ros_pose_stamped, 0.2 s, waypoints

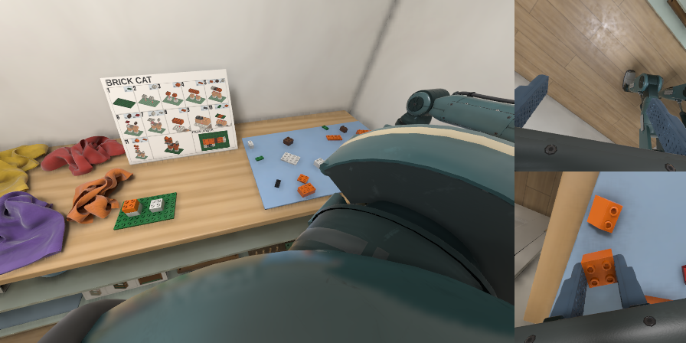R 95 -650 65, 0 -1 -100, 99 10 0, 31. L 336 469 225, 0 0 -100, 0 -100 0, 110. Base. Head -44 46. Camera 87 -56 463, 50 -48 -72, -69 -72 0
right_pose: {position: {x: 0.0947, y: -0.6503, z: 0.0650}, orientation: {x: 0.669, y: 0.743, z: -0.004, w: 0.000}}
right_gripper: {position: 0.0306}
left_pose: {position: {x: 0.3357, y: 0.4689, z: 0.2253}, orientation: {x: -1.000, y: 0.000, z: 0.000, w: 0.000}}
left_gripper: {position: 0.1100}
base: {forward: 0.0000, left: 0.0000, turn_left: 0.000}
head: {pan: -0.767, tilt: 0.806}

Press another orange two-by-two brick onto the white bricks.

right_pose: {position: {x: 0.0947, y: -0.6504, z: 0.0649}, orientation: {x: 0.669, y: 0.743, z: -0.003, w: 0.000}}
right_gripper: {position: 0.0006}
base: {forward: -0.0002, left: -0.0002, turn_left: 0.000}
head: {pan: -0.765, tilt: 0.806}
